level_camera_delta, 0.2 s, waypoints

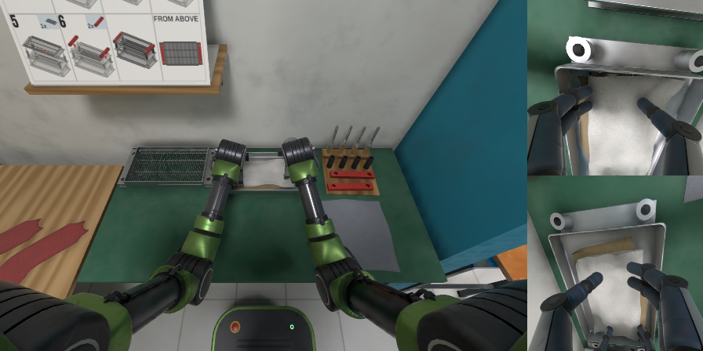R 94 706 523, 0 99 14, -1 14 -99, 33, tips 0 -26 146, 12 24 147, -12 24 147. L -93 746 522, 0 100 3, 1 -3 100, 62, tips 0 40 145, 12 -39 147, -12 -39 147. Base. Head 0 55. Camera 1573, 0 82 57, 100 0 0

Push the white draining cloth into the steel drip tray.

R500500500500500500501t500500500i500500500m500501500 L500505500500499500500t500500500i500500500m500500500
